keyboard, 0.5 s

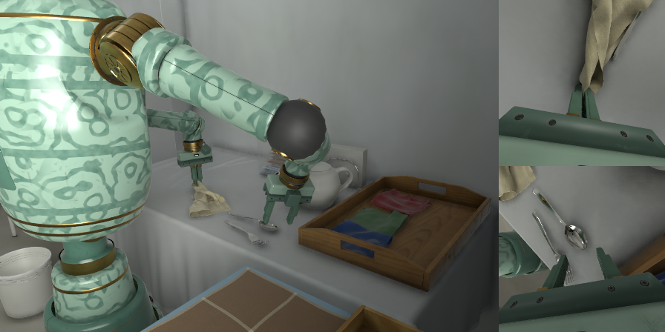R 53 446 924, -27 93 27, 95 20 25, 54. L -199 478 1286, 3 100 -5, -92 1 -39, 4. Base. Camera 495, -1 31 95, 100 5 0

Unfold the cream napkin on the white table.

R> a13 r21 w5 k1 q2 l5 z8
